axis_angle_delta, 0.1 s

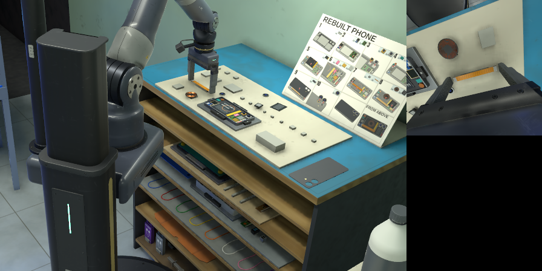R 522 -101 27, 0 0 -100, 58 81 0, 110. Base. Camera -1205 -588 879, 83 23 -51, 29 -95 6

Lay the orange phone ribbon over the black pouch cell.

position: 0.0 -0.1 0.0; gripper: 9.9
base: 0.0 0.0 0.0
